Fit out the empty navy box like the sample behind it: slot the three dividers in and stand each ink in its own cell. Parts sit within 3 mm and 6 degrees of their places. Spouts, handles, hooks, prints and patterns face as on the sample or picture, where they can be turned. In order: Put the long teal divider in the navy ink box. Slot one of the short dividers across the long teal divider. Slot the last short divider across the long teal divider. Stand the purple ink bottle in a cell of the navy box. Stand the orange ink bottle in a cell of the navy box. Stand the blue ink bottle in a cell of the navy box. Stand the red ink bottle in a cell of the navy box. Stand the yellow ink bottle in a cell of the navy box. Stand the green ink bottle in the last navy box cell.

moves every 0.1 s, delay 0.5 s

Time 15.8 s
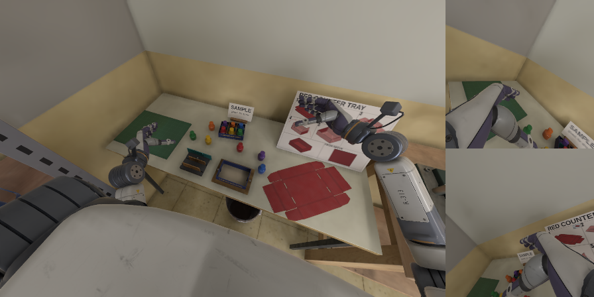C555 R565581347411529536535492593096t515488623i521606624m504606625r487607622l472604602e618604233 L439614351558541571574512433096t515512623i521394624m504394625r487393622l472396602e450629227

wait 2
Li501500500r500511501l500502501
Li502500500m501500500r500542494l502524507
Lm502500500r502564467l506554496
Li502500500r503552448l507562468
Lr502525456l504539454
Ll502512463
Lr500500495l500499483
Lt500499500i500501500m500501500r500499495l501499494
Lt500488501i500515501m500512500
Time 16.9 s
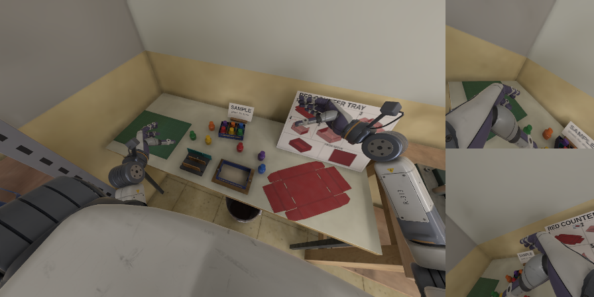C555 R565581347411529536535492593096t515488623i521606624m504606625r487607622l472604602e618604233 L439614351558541571574512433096t515512623i523395624m505394625r488449604l476436606e450629227

L500499500e494499499
Lt500486501i500513500m500512500e492499498
L500499500t500487500i500511500m500512500
Lt500487500i500512500m500512500
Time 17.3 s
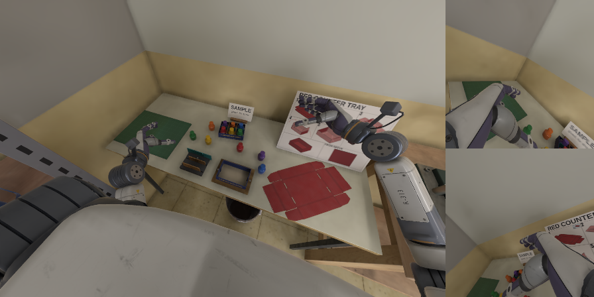C555 R565581347411529536535492593096t515488623i521606624m504606625r487607622l472604602e618604233 L439614351558541571574512433096t515512623i524395624m506394625r490461571l479461562e450629227

Lt500487500i500512500m500512500
Lt500488500i500512500m501512500
Lt500490500i500512500m501512500
Lt500491500i500512500m500512500 B500497501
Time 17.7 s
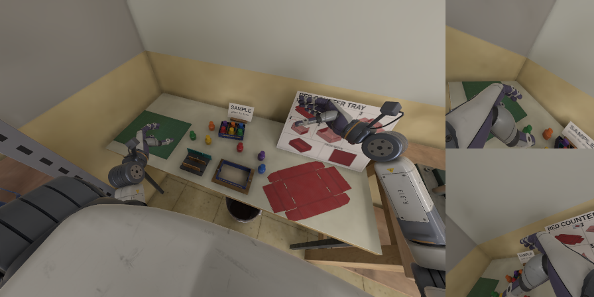C555 R565581347411529536535492593096t515488623i521606624m504606625r487607622l472604602e618604233 L439614351558541571574512433077t515500624i524410625m506406625r490460567l479461560e448629226

Lt500491500m500512500 B500488507
Lt500490500i500506500m500505500 B500473514
Lt500497500m500506500 B499459522
Lt500496500 B498447527
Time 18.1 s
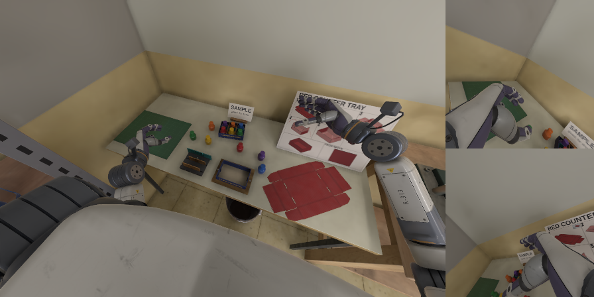C555 R565581347411529536536492593096t515488623i521606624m504606625r487607622l472604602e618604233 L439613351558541571574512433047t515484624i524424625m506421625r490460567l479461560e448629226

Lt500498499i500502499m500502499r500500499 B497440531
Lt501491498i499505499m500504498r500500498l500500499 B496438533
Lt500498500i500501500m500502500r500500499l500501500 B494440532
Lt500494498i499503499m500504499r500500499l500500499 B493446529
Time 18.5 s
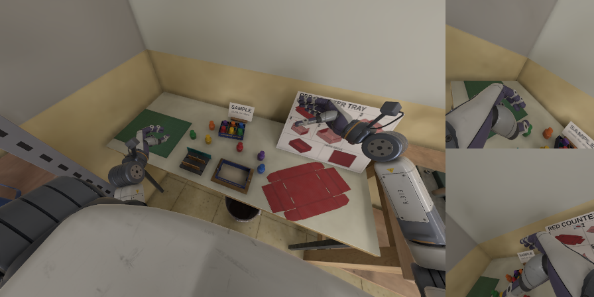C555 R565581347412529536535492593096t515488623i521606624m504606625r487607622l472604602e619604233 L439614351558540571574511433023t515473625i524436625m506434626r490460567l479461560e449629225

Lt499502501i500498501m500499501r500500501l500500501 B494457523
B496470516
B498486508
hold
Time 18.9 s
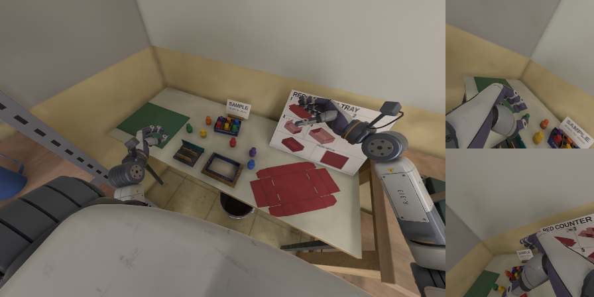C555 R565581347411529536535492593096t515488623i521606624m504606625r487607622l472604602e617604234 L439613351558541571574512433015t515468624i524439625m506438625r490460566l479461559e447629226

hold
hold
hold
hold
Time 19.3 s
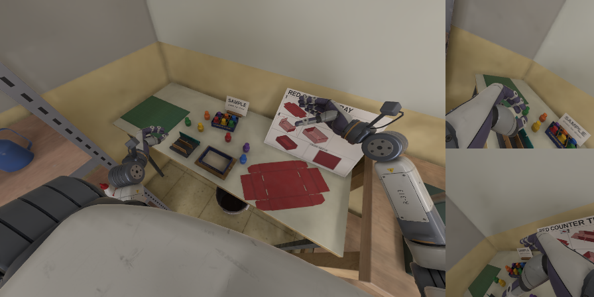C554 R564581347411528536535492593096t515488623i521606624m504606625r487607622l472604602e617604234 L438613351557541571574512434013t515467624i523439626m506439625r490460566l479461560e447629227

hold
hold
hold
hold
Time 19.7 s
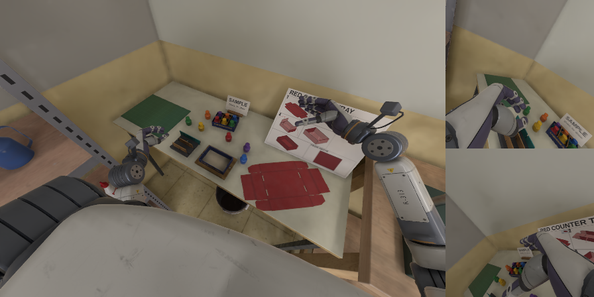C555 R565581347411529536535492593096t515488623i521606624m504606625r487607622l472604602e618604233 L439614351558540571574511433014t515468624i523439626m506439625r490460566l479461560e449629226

hold
hold
L501498501501500499500
L502495503503500496500
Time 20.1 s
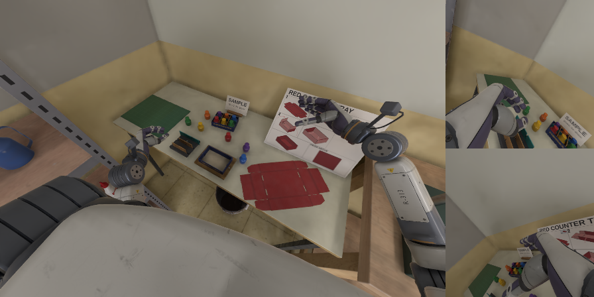C555 R565581347411529536535492593096t515488623i521606624m504606625r487607622l472604602e618604233 L439614351558541571574512433014t515468624i523439626m506439625r490460566l479461560e448629226

L505490505505501491500
L508485508507502487500
L510478510510502483500e496503507
L510473511512502478500e495503509
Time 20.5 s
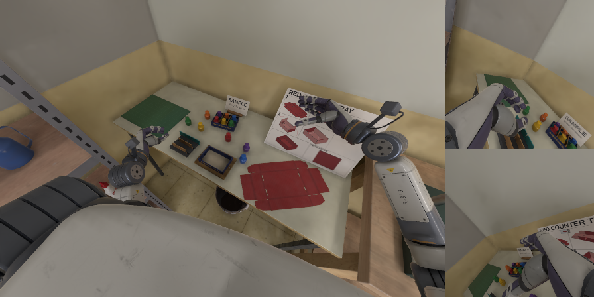C555 R565581347411529536536492593096t515488623i521606624m504606625r487607622l472604602e617604233 L439613351558541571574512433014t515468624i523439626m506439625r490460566l479461560e448629226

L509469511513503473500e495503510
L507464511515504468500e496503512
L504460511516504464500e496504514
L499459510516504460500e495504516
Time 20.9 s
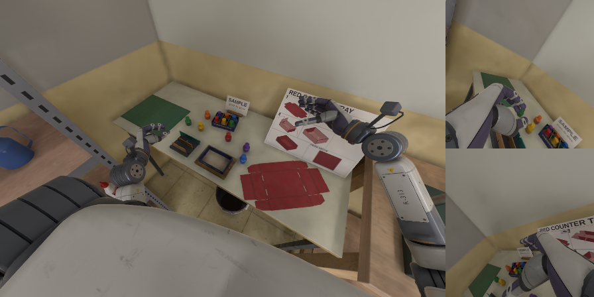C555 R565581347411529536536492593096t515488623i521606624m504606625r487607622l472604602e618604233 L441609354563528573574507433014t515468624i523439626m506439625r490460566l479461560e448630228

L492459509516505456500e495505517
L485461508516506452500e495504518
L478465508515506448500e494504520
L471474509514507445500e494503520
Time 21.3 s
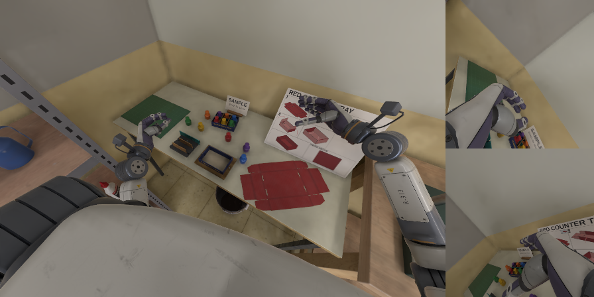C555 R565581347411529536535492593096t515488623i521606624m504606625r487607622l472604602e618604233 L445595358569490571571493430014t515468624i523439626m506439625r490460566l479461560e446631233

L466482511513508442500e494503522
L461494515511508440500e495503523
L461506518509508438500e494502524
L462518521508508436500e494501524
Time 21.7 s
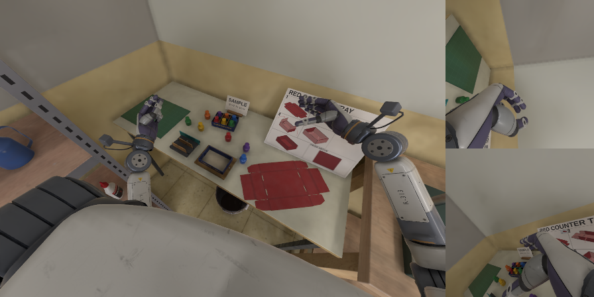C555 R565581347411529536536492593096t515488623i521606624m504606625r487607622l472604602e618604233 L442579360556444561558473423014t515468624i523439626m506439625r490460566l479461560e444632238

L466531525505508435500e494501525
L474542528502508437500e494500524
L484550530499507438500e492500525
L494556530497506439500e492498525
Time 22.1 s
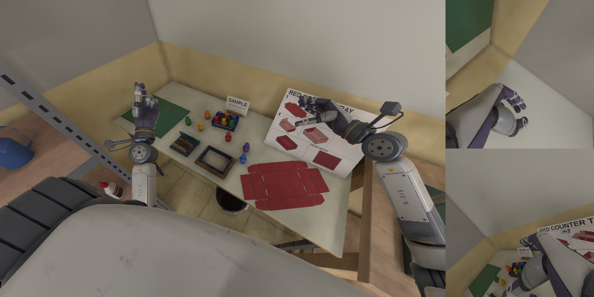C555 R565581347411529536536492593096t515488623i521606624m504606625r487607622l472604602e618604233 L428570364505411546523456413014t515468624i523439626m506439625r490460566l479461560e442633246

L505558528494505441500e492498524
L516558525492504444500e493497524
L526556522490504447500e493497524
L534552518488503451500e493496523
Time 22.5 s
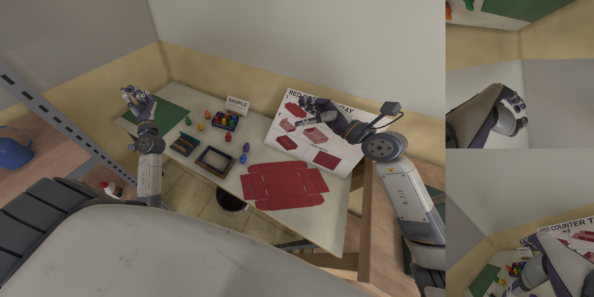C555 R565581347411529536536492593096t515488623i521606624m504606625r487607622l472604602e618604233 L412581373440432542478464409014t515468624i523439626m506439625r490460566l479461560e440634255

L539546513487503455500e493495522
L542539508486502458500e493495521
L542532503485502463500e494495519
L541525500484502467500e494494519
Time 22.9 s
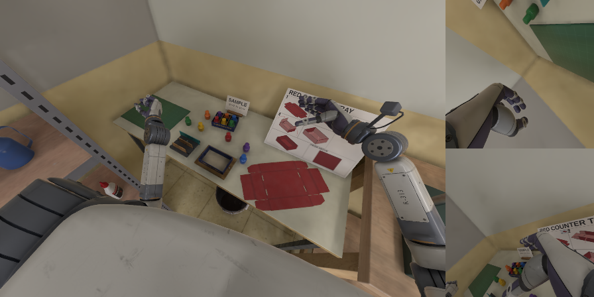C555 R565581347411529536536492593096t515488623i521606624m504606625r487607622l472604602e618604233 L411605384413495549452487413014t515468624i523439626m506439625r490460566l479461560e438633265

L539519497485502471500e495494517
L535515495486502475500e495495515
L531511494487502479500e496496513
L526508494489502484500e497496511
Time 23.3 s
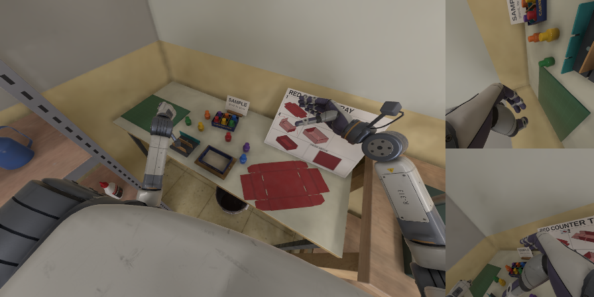C555 R565581347411529536536492593096t515488623i521606624m504606625r487607622l472604602e618604233 L426625389429552548447505416014t515468624i523439626m506438625r490460566l479461560e436632273

L521505494491501487500e498497509
L515503495493501491500e498497506
L510502496495500494500e499498505
L505500498497500497500
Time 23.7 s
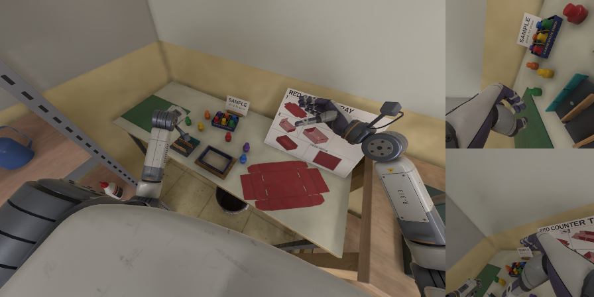C555 R565581347411529536536492593096t515488623i521606624m504606625r487607622l472604602e618604233 L443636388461586533448509415014t515468624i523439626m506439625r490460566l479461560e433629280

hold
hold
hold
L500507500
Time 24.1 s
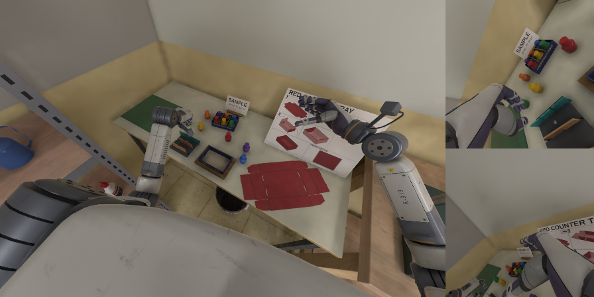C555 R565581347411529536536492593096t515488623i521606624m504606625r487607622l472604602e618604233 L451638385474594524448508415014t515468624i523439626m506438625r490460566l479461560e433628283

L500515500
L500525500
L500529500
L500526500
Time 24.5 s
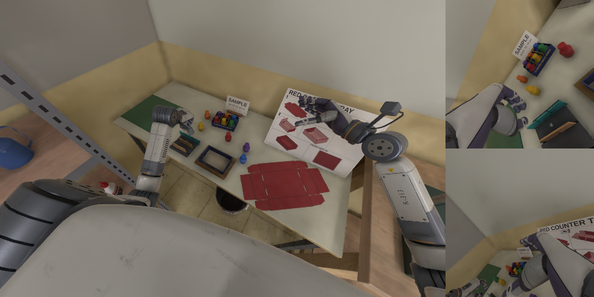C555 R565581347411529536536492593096t515488623i521606624m504606625r487607622l472604602e618604233 L453638385477595522448507415014t515468624i523439626m506439625r490460566l479461560e432628283

L500518500
L500509500
L500504500500500499500
hold
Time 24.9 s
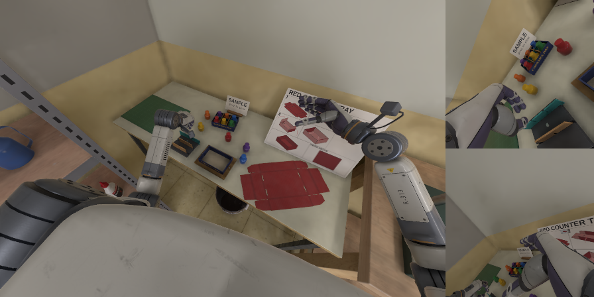C555 R565581347411529536536492593096t515488623i521606624m504606625r487607622l472604602e618604233 L453644385477595522448507415014t515468624i523439626m506438625r490460566l479461560e433629282

hold
hold
hold
L501504500
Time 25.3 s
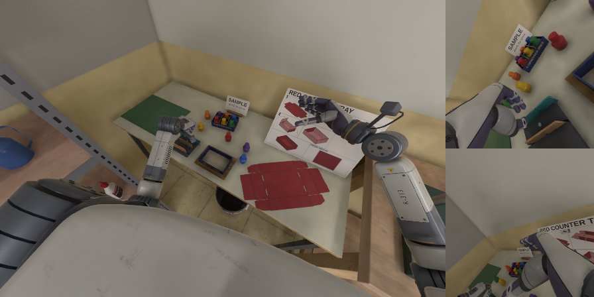C555 R565581347411529536536492593096t515488623i521606624m504606625r487607622l472604602e618604233 L453650385477595522448507415014t515468624i523439626m506439625r490460566l479461560e433630279

L501509500500501501500
L501514499
L500516500
L500514500
L501509500
L501505500
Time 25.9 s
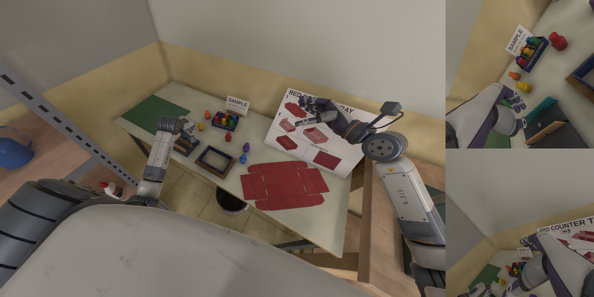C555 R565581347411529536536492593096t515488623i521606624m504606625r487607622l472604602e618604233 L453651385478595522448508415014t515468624i523439626m506438625r490460566l479461560e433630279

hold
hold
hold
Lt500495500i500506500m500505500
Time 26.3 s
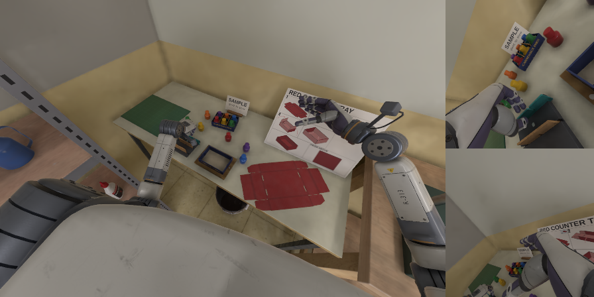C555 R565581347411529536536492593096t515488623i521606624m504606625r487607622l472604602e618604233 L453656385477595522447507415014t515468624i523439626m506438625r490460566l479461560e433630277

hold
Lt500495500i500507499m500505500
Lt500495500i500507499m500505500
Lt500496500m500505500
Li500502500m500505500
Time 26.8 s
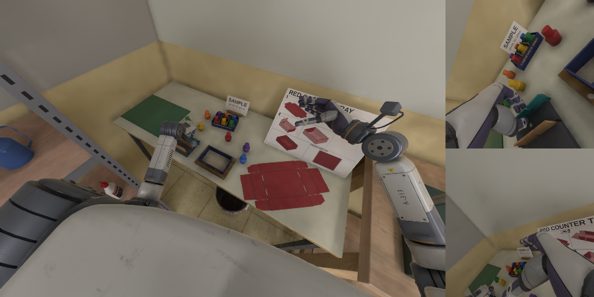C555 R565581347411529536536492593096t515488623i521606624m504606625r487607622l472604602e618604233 L453657385477595522447507415014t515468624i523439626m506439625r490460566l479461560e433630277

Lt501495498i499502499m500501499r500500499l500500499
Lt501489496i499504498m499503498r500500497l500500497
L499499500t502485494i498506497m499505496l501500497
L500494500r500500497
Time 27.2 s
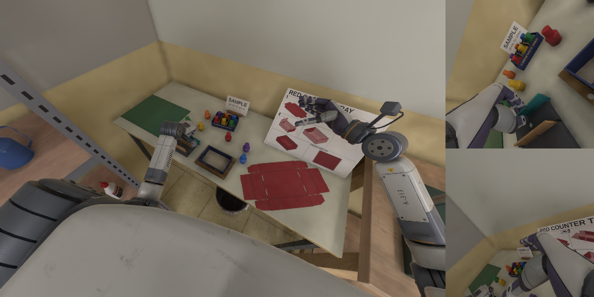C555 R565581347411529536536492593096t515488623i521606624m504606625r487607622l472604602e618604233 L453657385477595522447507415002t515463625i524446625m506444625r490460566l479461560e433630277

L500486499i498508497m500507497r500500497l501499498
L501474499l501499498
L503465497r500500497l500500498
L514463487500500499500m499506497r500500497l500500498e508501503
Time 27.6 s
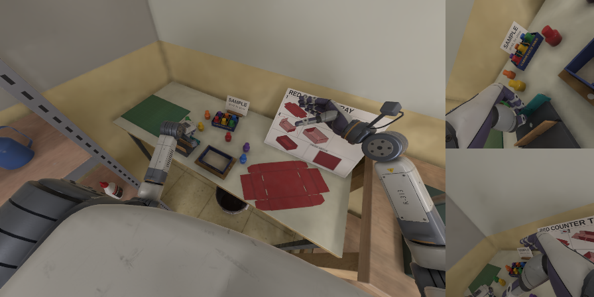C555 R565581347411529536536492593096t515488623i521606624m504606625r487607622l472604602e618604233 L453657385477595522447507415000t515461624i524447625m506446625r490460565l478461559e433630277

L526470475499500498500
L538481464499500497500r500499497l500499498e510506483
L542491459e500505479
L544498457500500498500e492503478
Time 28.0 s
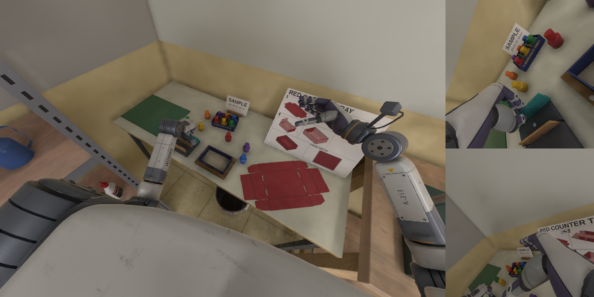C555 R565581347411529536535492593096t515488623i521606624m504606625r487607622l472604602e618604233 L453653384477595522447507415000t515460624i523447625m507447625r490460562l479460556e433630278

L543501458500500498500r500499499l500499498e497503479
L543502458499500497500e496502482
L543503460499500497500e496501487
L537506465t501486495r500499499e493500490
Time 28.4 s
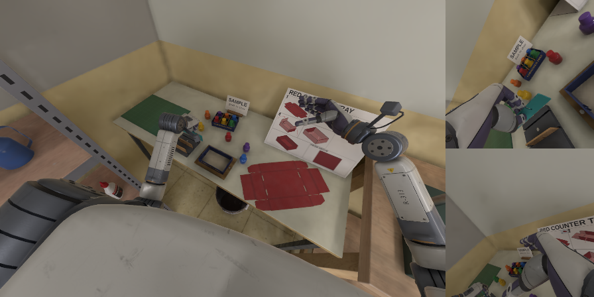C555 R565581347411529536535492593096t515488623i521606624m504606625r487607622l472604602e618604233 L461641377479595522448508415000t515461624i524448625m506447625r490460559l478460553e436631276

L529511472500501498500e498501488
L517514483
L509514491
L503509498499500499500
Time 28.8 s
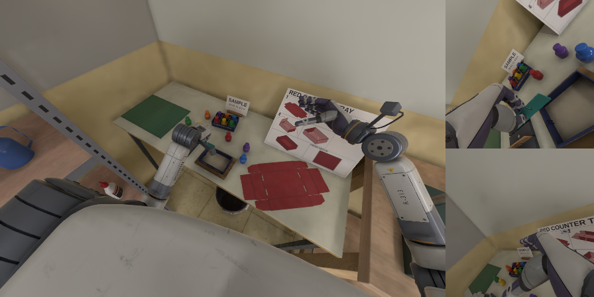C555 R565581347411529536535492593096t515488623i521606624m504606625r487607622l472604602e618604233 L478641361482596522448509415000t515461624i524448625m506447625r490459557l478458551e435632268

hold
hold
hold
hold
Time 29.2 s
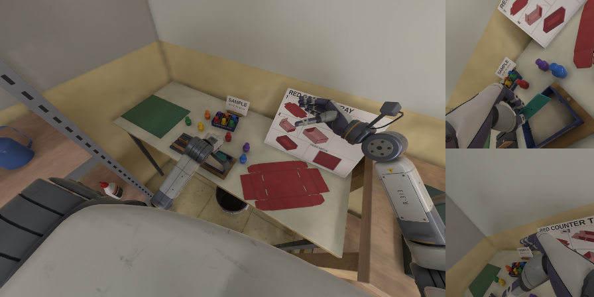C555 R565581347411529536535492593096t515488623i521606624m504606625r487607622l472604602e618604233 L490644350484596522448511416000t515461624i524448625m506447625r490458556l478458551e433633264

L500501500502499500500
L500503500503498500500
L500505499503498499500e496500493
L500505499503498499500e493499497
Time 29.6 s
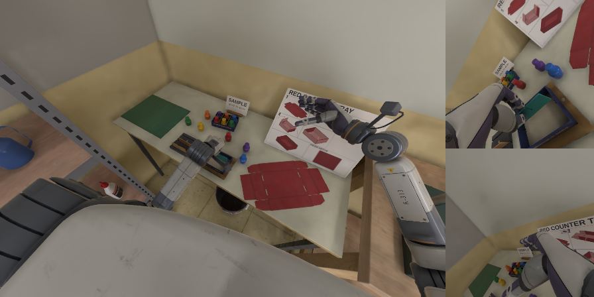C555 R565581347411529536535492593096t515488623i521606624m504606625r487607622l472604602e618604233 L491646349485597521448510415000t515461624i524448625m506447625r490458556l478458551e433633262

L500505500e493498499
L500506501
L498505502
L496504502
L497503501501500502500
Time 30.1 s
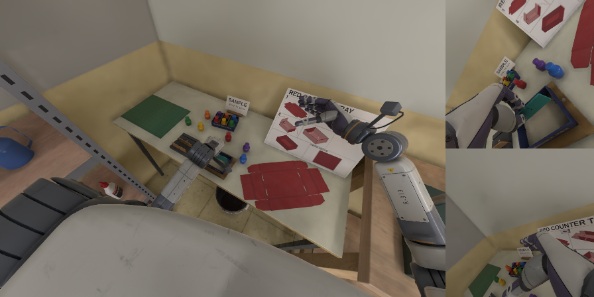C555 R565581347411529536535492593096t515488623i521606624m504606625r487607622l472604602e618604233 L491647349485596523449513415000t515461624i524448625m506447625r490458556l478458551e433633261

L500504500502500504500
L501506499503500505500
L501507499502500504500
L500507499501500503500
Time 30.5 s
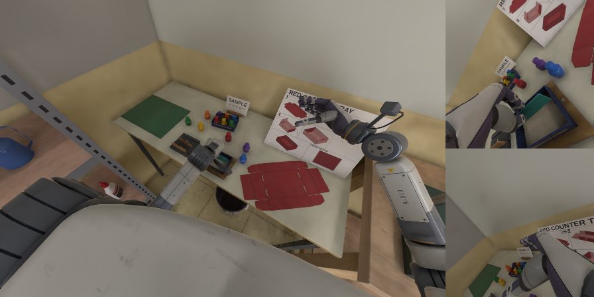C555 R565581347411529536536492593096t515488623i521606624m504606625r487607622l472604602e618604233 L491649349485596525450515414000t515461624i524448625m506447625r490458556l478458551e431632260

L501506500
hold
hold
L501502499500500500500
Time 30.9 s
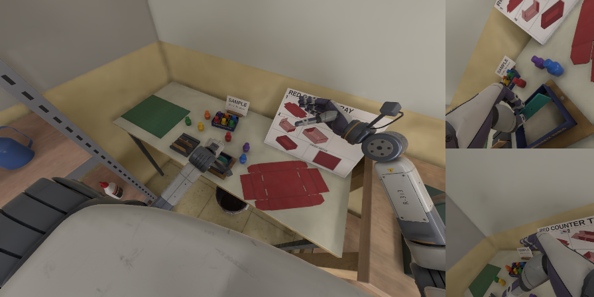C555 R565581347411529536536492593096t515488623i521606624m504606625r487607622l472604602e617604234 L490650349482594527450515415000t515461624i524448625m506447625r490458556l478458551e431632260

hold
hold
L501502500
hold
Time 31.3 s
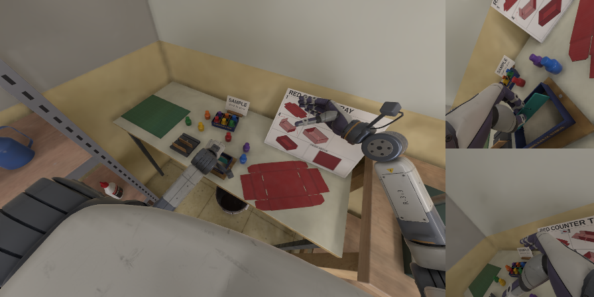C555 R565581347411529536536492593096t515488623i521606624m504606625r487607622l472604602e618604234 L491652349479594528449515415000t514460624i523448625m506447625r490458556l478458551e432633259

hold
L498501500497501495500
L496499501494501491500
L496499502494501492500
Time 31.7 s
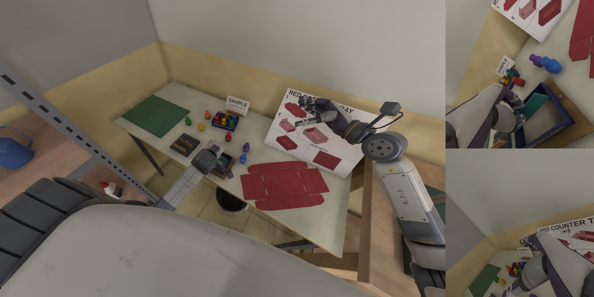C555 R565581347411529536535492593096t515488623i521606624m504606625r487607622l472604602e618604233 L491652349479594529449515415000t514460624i523448625m506447625r490458556l478458551e432633259

L497498502497500496500
L498499501
hold
L499502500501500501500
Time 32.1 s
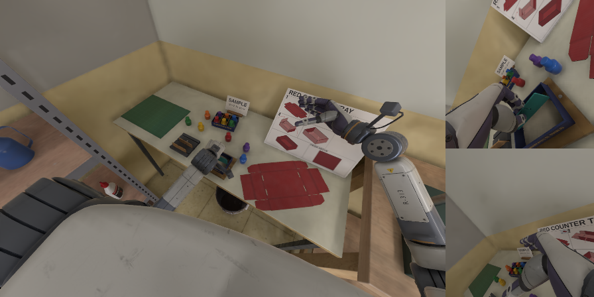C555 R565581347411529536536492593096t515488623i521606624m504606625r487607622l472604602e618604233 L491652349481594528449515415000t514460624i523448625m506447625r490458556l478458551e431632259

L500503500
L501505500502500503500
L502505499503500505500
L502506499504500506500
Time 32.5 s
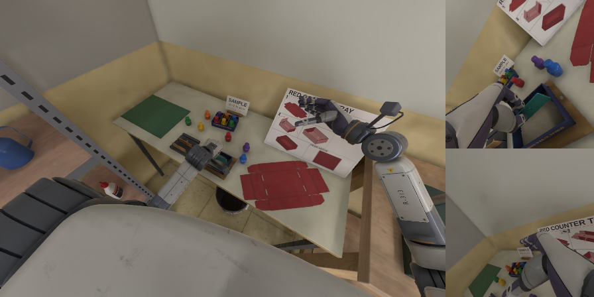C555 R565581347411529536536492593096t515488623i521606624m504606625r487607622l472604602e617604233 L490651349488597523450514415000t515460624i524448625m506447625r490458556l478458551e429632260

L502506499503500506500
L502505499
hold
hold
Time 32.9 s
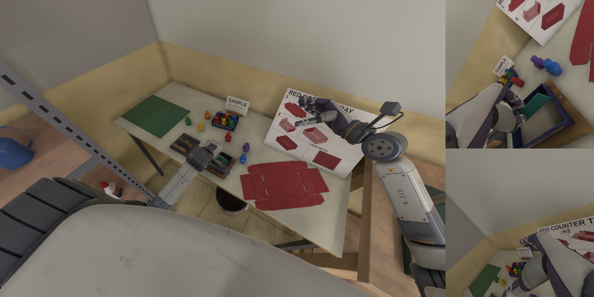C555 R565581347411529536536492593096t515488623i521606624m504606625r487607622l472604602e617604234 L490652349487596524450515415000t515460624i524448625m506447625r490458556l478458551e429632260

hold
hold
L500504500
L500508500
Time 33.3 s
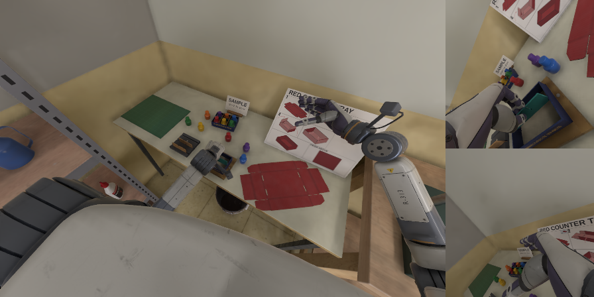C555 R565581347411529536536492593096t515488623i521606624m504606625r487607622l472604602e617604233 L491654349480594528449514415000t515460624i524448625m506447625r490458556l478458551e431632258

L499511500
L499512500
L499512500500500501500
L499512500t502487495i498509496r499499499
hold
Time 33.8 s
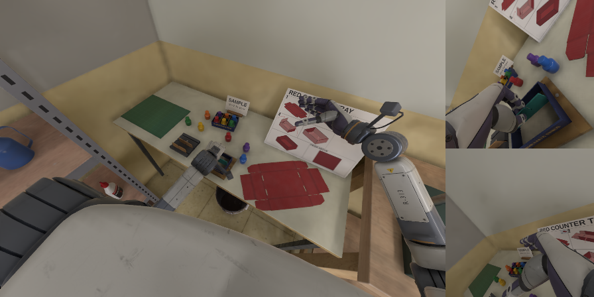C555 R565581347411529536536492593096t515488623i521606624m504606625r487607622l472604602e618604233 L491655349480594528449514415000t515460624i524448625m506447625r490458556l478458551e431632258

L499507500500500500500
hold
hold
hold
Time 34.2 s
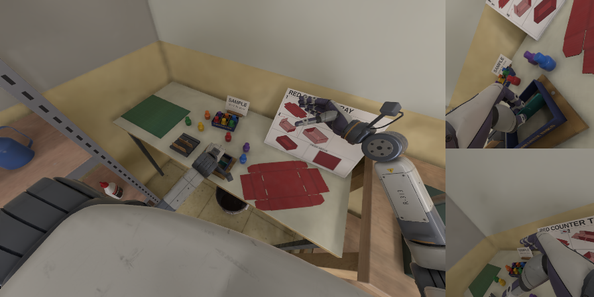C555 R565581347411529536536492593096t515488623i521606624m504606625r487607622l472604602e618604234 L491658349479594528449514415000t514460624i524448625m506447625r490458556l478458551e431632257

L499504500t501493498i499504499m500503499
L499503500t501500500i500500501m500501500
L499502500t500502500i500498500m500498500
L499501500t500504500i500494500m500496500
L500500500t500507500i500493499m500492500r500501502l500501501
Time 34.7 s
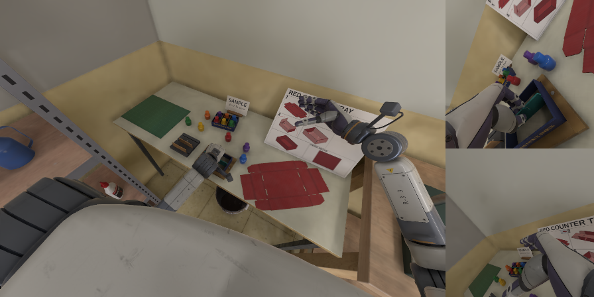C555 R565581347411529536536492593096t515488623i521606624m504606625r487607622l472604602e618604234 L491658349480593529449515416000t514460624i524448625m506447625r490457556l478458551e431632257

L500497500t501507500i500492500m500493500r500502506l501503503
L501489500t501503500i500495500r500501504l500501504
L499480501r501503504l501501503
L493467505499500499500r500501505l501500506
L483459510497501499500
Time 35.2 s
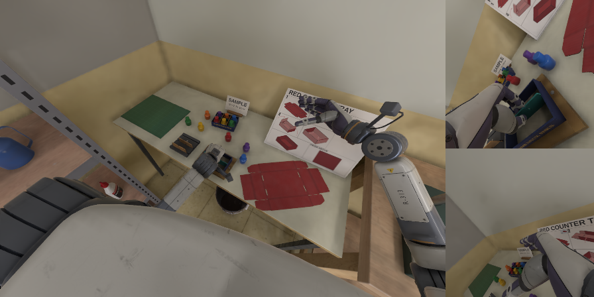C555 R565581347411529536536492593096t515488623i521606624m504606625r487607622l472604602e618604233 L491658349479594529449514415002t514463624i524446625m506445625r490457556l478458551e431632257

L469465520496501499500
L456478528496501499500r500500502
L448492533496500499500r500500501
L445497535496500499500
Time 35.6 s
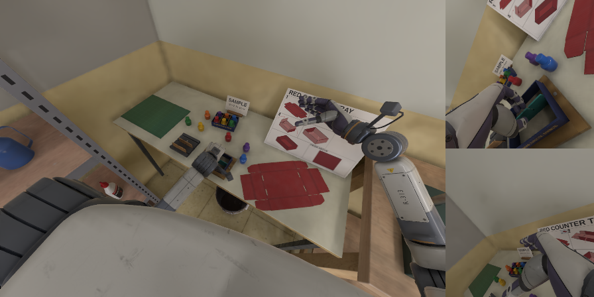C555 R565581347411529536535492593096t515488623i521606624m504606625r487607622l472604602e618604233 L491655349479594529449515415015t515468624i524438625m506438625r490459560l478460554e431632258

L445500535496500499500
L448502533497501499500
L456509528497501499500
L466516521497500499500
